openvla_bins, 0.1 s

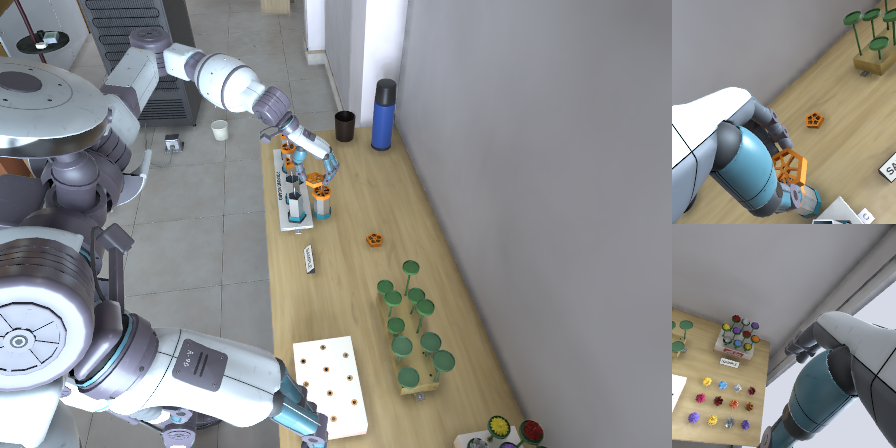R -96 207 472, -1 69 72, 99 9 -8, 119, tips 21 -14 152, 30 130 154, 6 130 155. L -63 -144 1360, 1 70 72, -99 -8 9, 46, tips 22 -23 153, 33 -90 155, 9 -90 154. Base. Camera 1931, 0 -69 -72

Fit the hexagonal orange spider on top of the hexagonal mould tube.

128 128 128 128 128 128 255 128 128 128 128 128 128 128 128 128 117 118 139 128 121 121 67 128 128 128 128 128 128 128 128 128 128 128 128
